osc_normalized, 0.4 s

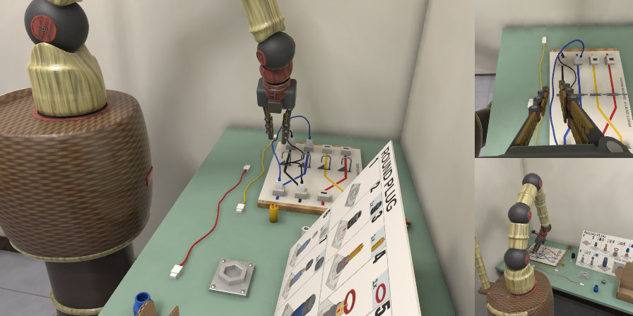R 534 114 109, 8 45 -89, 99 -16 0, 24. Camera 468 -887 531, -4 89 -45, 100 4 0

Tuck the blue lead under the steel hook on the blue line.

[-0.002, 0.015, -0.030, 0.000, 0.000, 0.000, 0.64]
